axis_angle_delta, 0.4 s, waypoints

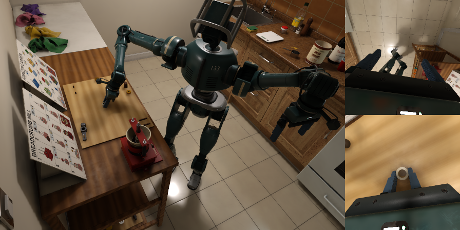R 342 -479 32, 27 -32 -91, -76 -65 0, 30. L 438 432 433, 0 1 -100, 72 -69 0, 110. Base. Camera 1095 266 989, -66 -27 -71, -47 88 10

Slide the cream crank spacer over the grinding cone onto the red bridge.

right position: 0.1 0.1 1.1; gripper: 0.0
left position: 0.0 0.0 0.0
